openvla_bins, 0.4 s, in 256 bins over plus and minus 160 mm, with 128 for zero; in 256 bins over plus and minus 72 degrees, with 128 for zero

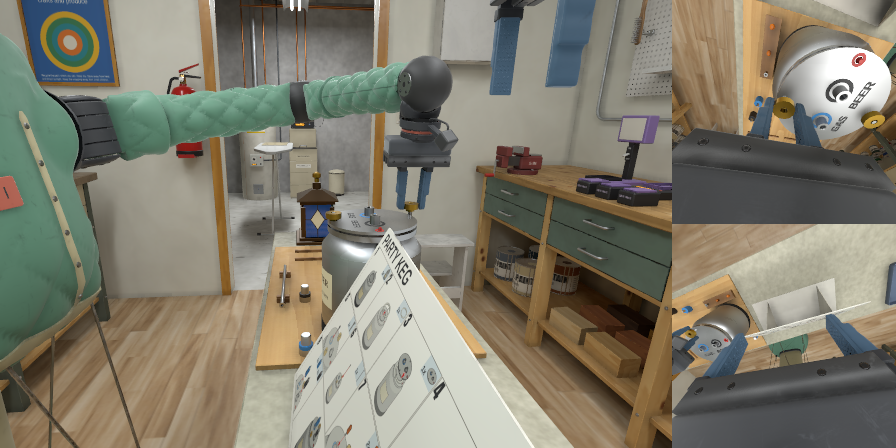R 176 -134 350, -1 96 27, -2 27 -96, 110. L 141 -41 714, -3 91 40, -99 1 -10, 28. Base. Camera 1189, 1 -96 -27

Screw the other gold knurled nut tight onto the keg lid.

128 128 128 128 128 128 255 128 137 131 128 128 128 43 128 128 128
